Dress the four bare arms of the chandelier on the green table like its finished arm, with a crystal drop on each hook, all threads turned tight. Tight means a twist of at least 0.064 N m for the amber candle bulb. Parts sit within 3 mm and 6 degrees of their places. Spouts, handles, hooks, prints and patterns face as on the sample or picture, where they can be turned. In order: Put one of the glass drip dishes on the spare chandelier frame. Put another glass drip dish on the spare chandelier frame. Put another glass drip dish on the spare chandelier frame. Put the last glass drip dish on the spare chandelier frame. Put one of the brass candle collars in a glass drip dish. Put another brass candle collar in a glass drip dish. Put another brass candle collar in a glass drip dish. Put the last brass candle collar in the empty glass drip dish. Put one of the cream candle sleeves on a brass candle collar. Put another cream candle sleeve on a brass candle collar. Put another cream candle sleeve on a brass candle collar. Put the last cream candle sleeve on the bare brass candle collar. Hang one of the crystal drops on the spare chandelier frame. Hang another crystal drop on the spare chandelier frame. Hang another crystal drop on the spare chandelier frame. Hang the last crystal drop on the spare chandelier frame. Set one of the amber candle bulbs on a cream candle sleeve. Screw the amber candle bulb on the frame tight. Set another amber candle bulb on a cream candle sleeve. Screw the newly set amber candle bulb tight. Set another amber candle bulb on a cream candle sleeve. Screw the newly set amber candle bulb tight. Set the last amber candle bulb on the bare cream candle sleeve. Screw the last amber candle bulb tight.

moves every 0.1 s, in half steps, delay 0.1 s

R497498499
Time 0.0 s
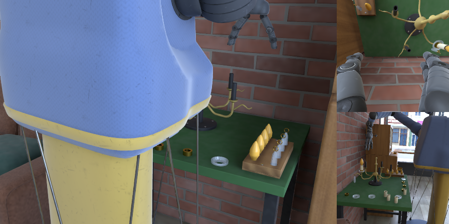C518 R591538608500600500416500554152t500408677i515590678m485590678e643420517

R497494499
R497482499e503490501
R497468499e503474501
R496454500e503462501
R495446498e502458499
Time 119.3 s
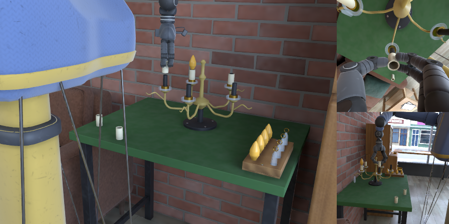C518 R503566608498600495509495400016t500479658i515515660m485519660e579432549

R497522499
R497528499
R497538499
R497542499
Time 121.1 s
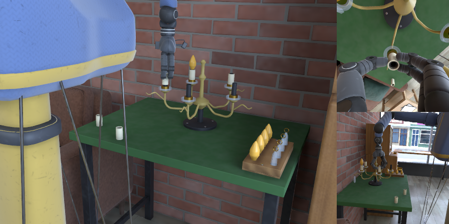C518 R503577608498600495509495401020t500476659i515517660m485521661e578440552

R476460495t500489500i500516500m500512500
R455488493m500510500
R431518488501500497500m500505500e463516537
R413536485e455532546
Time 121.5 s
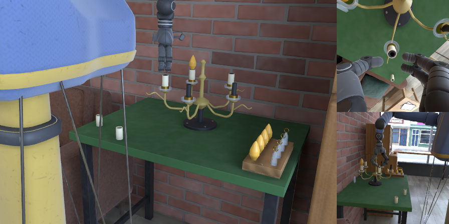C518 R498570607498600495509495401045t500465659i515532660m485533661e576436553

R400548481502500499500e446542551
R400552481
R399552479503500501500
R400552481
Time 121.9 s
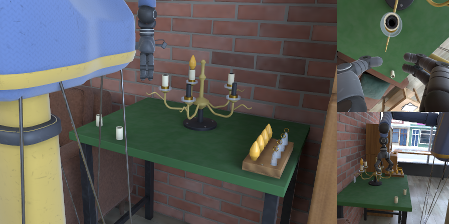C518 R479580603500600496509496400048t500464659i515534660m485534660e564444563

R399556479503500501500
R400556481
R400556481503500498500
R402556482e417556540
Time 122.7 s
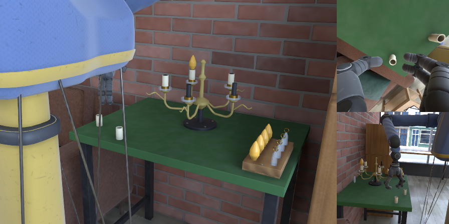C518 R439604596500600499508499400048t500464659i515534660m485534660e532467581

R474530494503500501500e475530505
R490522494e493524499
R499510498e499512498
R500502500
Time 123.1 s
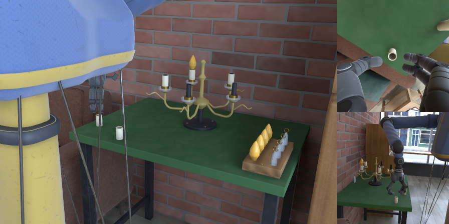C518 R432611595500600500509500400048t500464659i515534660m485534660e525474583

hold
hold
R499510498t500504500i500496500m500496500
R499522498t500505500i500495500m500495500
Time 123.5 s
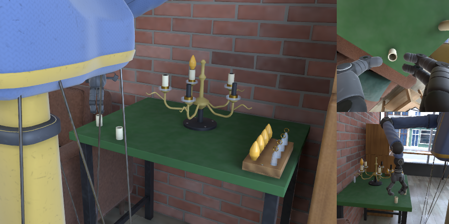C518 R432612595500600500509500400048t500464659i515534660m485534660e525474583

R499530498i500495500
R499530498t500506500i500495500m500495500
R500528500i500495500m500495500e502532495
R500524500t500504500i500495500m500495500e507538492
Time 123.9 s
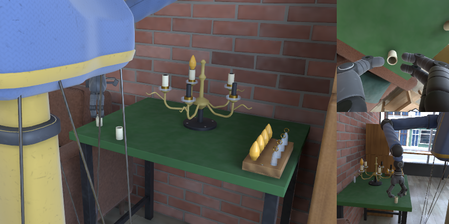C518 R432618595500600500509500400038t500469659i515529660m485529660e525478583

R499518498t500503500i500495500m500495500e512542489
R499512498i500495500m500495500e512536489
Rt500503500i500495500m500495500e509522492
Rt500503500i500495500m500495500
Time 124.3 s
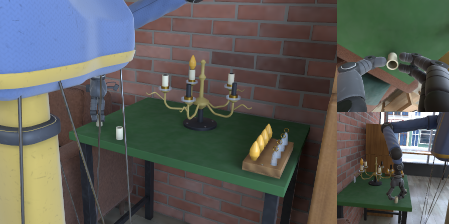C518 R432622595500600500509500400027t500474659i515523660m485523660e527486581

Rt500504500i500495500m500495500
Rt500504500i500495500m500495500
Rt500500499i500495500m500499500
Rt500499499i500495500
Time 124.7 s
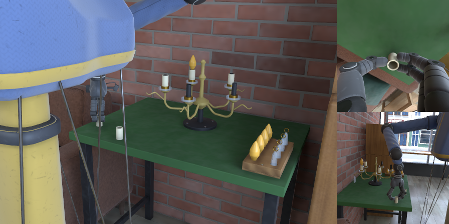C518 R432622595500600500509500400018t500477660i515517660m485519661e527487581

Ri500495500m500500499
Rt500503499i500500499m500498499
Rt500505498i500500498m500497498
Ri500500499m500497499
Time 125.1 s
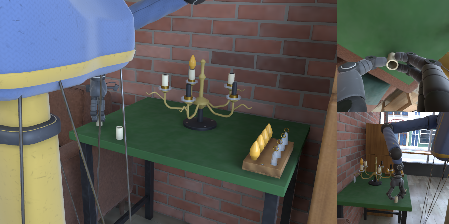C518 R432622595500600500509500400018t500476659i515513661m485518660e527487581

Ri500498499m500496499
R499486498
R502472496t500504499i500497499
R521454493m500496498
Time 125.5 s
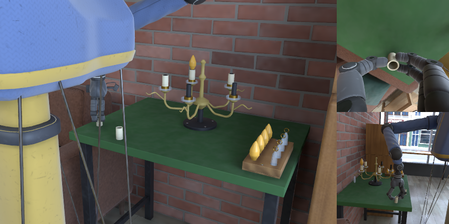C518 R432622595500600500509500400016t500477658i515514660m485518661e527486581

R542442485
R566434479m500495498
R584434473t500505498i500496498m500495497
R591434469
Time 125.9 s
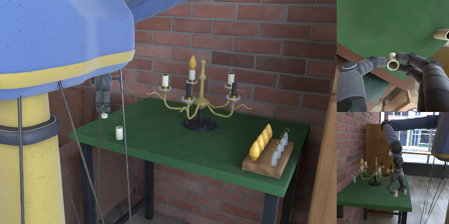C518 R441610592500600501508501400016t500478658i515514660m485518661e537478578

R591436469m500494497e589440459
R592436471
R593438470
R592440468
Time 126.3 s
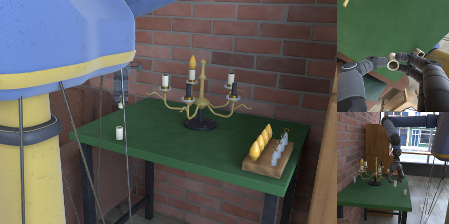C518 R461597586500600501509501400016t500478658i515514660m485518660e556465570

R592440471
R592440471e581442431
R591440469e578440426
R593438470e579444416
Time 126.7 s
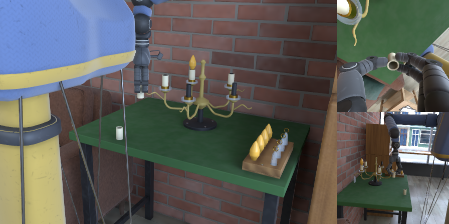C518 R481584580500600501509501400016t500478658i515514660m485518660e575453556

R593438470e580444409
R593440470
R592442471
R587448471
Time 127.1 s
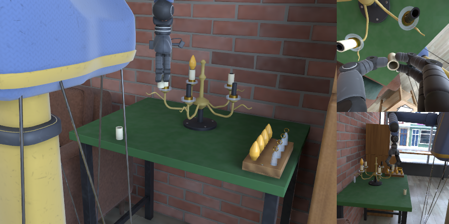C518 R501572573499600501509501400016t500478658i515514660m485518660e592441537

R580452475
R566464479e541472422
R550476483
R527496491
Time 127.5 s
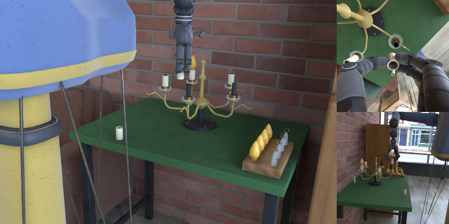C518 R519562568499600501509501400016t500478658i515514660m485518660e604434518

R510508497
R500510500
hold
hold
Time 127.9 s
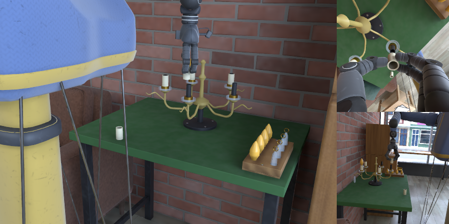C518 R523563567500600500509500400016t500478658i515514660m485518660e606434514

hold
hold
hold
R496498500
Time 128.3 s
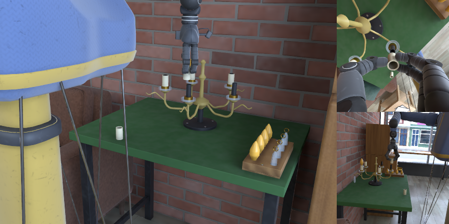C518 R523563567500600500509500400016t500478658i515514660m485518660e606434514

hold
hold
hold
R504502500496500500500
R512510500491500500500
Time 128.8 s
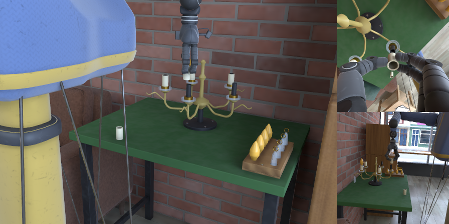C518 R523563567500600500509500400016t500478658i515514660m485518660e605434514

R511516503492500502500
R505520502494500501500
R502520499
R497520499t500504499m500493496
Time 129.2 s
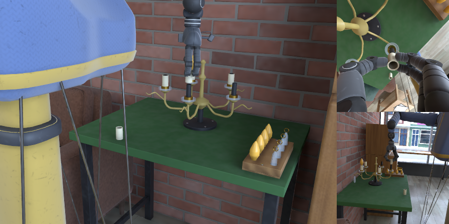C518 R525566567499600495508495400016t500478658i515514660m485518660e606436515

R497530499
R497540499e499528507
R497544499
R497536499
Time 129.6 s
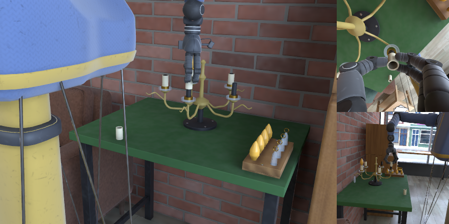C518 R526573567499600494509494401016t500478659i515514660m485518660e605441517

R497526499
R496514498
R496504498
hold
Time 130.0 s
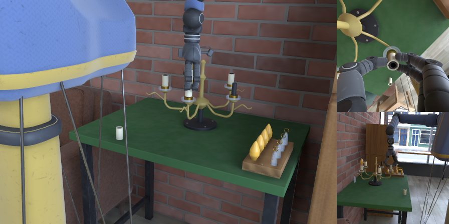C518 R526580567499600494509494401016t500478659i515514660m485518660e605445518

R497498499
hold
Rt500503499i500498499m500495497
Rt500501500i500499500m500498499
R497494499t500499500i500501500m500501500
R497484499t500498500i500502500m500502500
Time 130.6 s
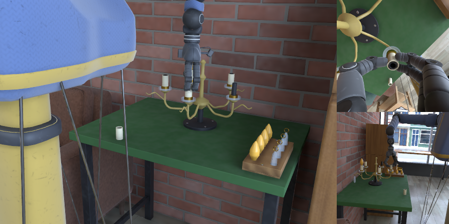C518 R526580567499600494509494401016t500477659i515514660m485518660e605446518

R497472499t500497500i500504500m500504500
R497454499t500496500i500505500m500505500
R493446499t500489500i500515500m500512500
R478460498t500489500i500517500m500513500e495474503
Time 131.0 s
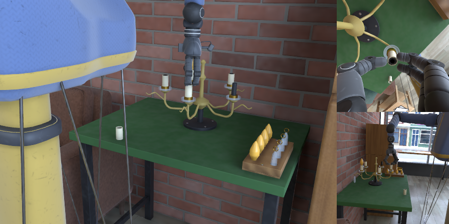C518 R526573567499600494508495401025t500473659i515518660m485522660e606442516

R459486496t500492501e484492525
R434516493500500500500e477516545
R417536492502500499500t500499500
R408548488t500500499
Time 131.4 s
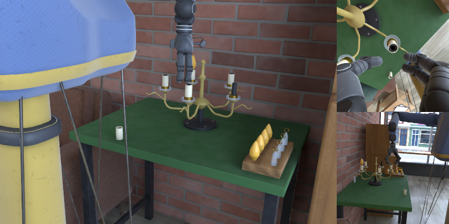C518 R516572566499600495508495400048t500463660i515534660m485534660e602440522

R404552488502500499500
R403554486503500501500
R403554486503500501500e441560575
R405556487503500501500e438560574
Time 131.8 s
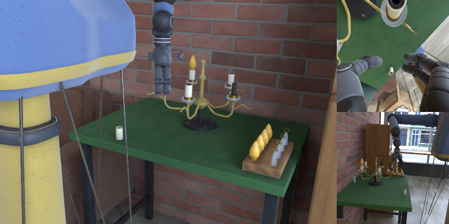C518 R496584564499600496508496400048t500464659i515534660m485534660e591451539

R404556488504500500500e434564570
R404556488e431568564
R406556489e426568560
R412554490503500501500
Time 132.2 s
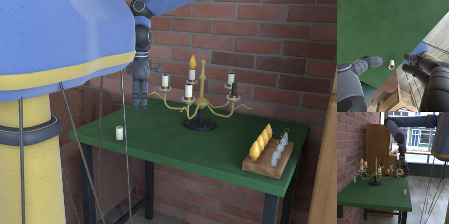C518 R476596561500600498508498400048t500464659i515534660m485534660e575464556

R418554489
R435548491502500499500
R454542492502500499500
R475530496503500501500
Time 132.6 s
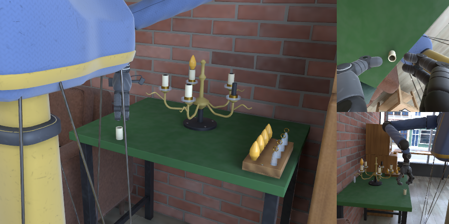C518 R461608560500600499508499400048t500464659i515534660m485534660e560477566

R490520499
R497510499
hold
hold
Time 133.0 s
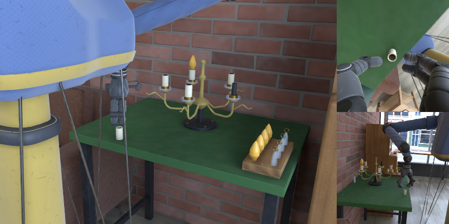C518 R459612559500600500508500400048t500464659i515534660m485534660e557483567

R498510501t500504500i500496500m500496500
R498522501t500505500i500495500
R497530499i500495500m500495500
R497530499t500505500i500495500m500495500
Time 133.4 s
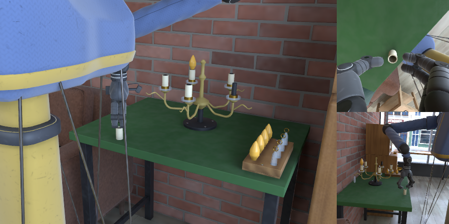C518 R459615560500600500508500400041t500467659i515531660m485531660e557485567

R497528499502500499500t500505500i500495500m500495500
R498524501i500495500m500495500e496514498
R497518499t500503500i500495500m500495500
R497512499t500503500i500495500m500495500
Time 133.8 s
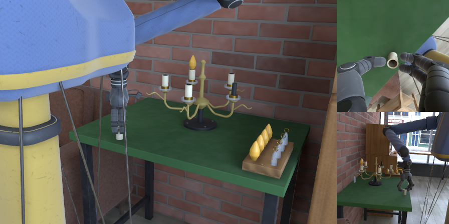C518 R459621560500600500508500400031t500472659i515525660m485525660e556489566

R497506499t500503500i500495500m500495500
Rt500503500i500495500m500495500
Rt500504500i500495500m500495500
Rt500504500i500495500m500495500
